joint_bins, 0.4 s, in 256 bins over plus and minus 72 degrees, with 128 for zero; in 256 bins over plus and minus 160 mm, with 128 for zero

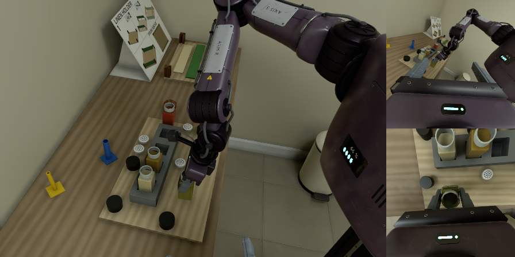R joints 91 62 -124 128 -59 -36 -10, 369 -254 110, 27 -10 -96, -34 -94 0, 44. L joints 26 52 -20 113 -67 41 -112, 395 67 371, -18 -97 -16, -90 9 44, 110. Torso joints 820. Camera 473 238 805, -16 -70 -70, -99 16 7

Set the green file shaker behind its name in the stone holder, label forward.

136 166 131 124 131 139 86 78 128 128 128 128 128 128 128 255 128
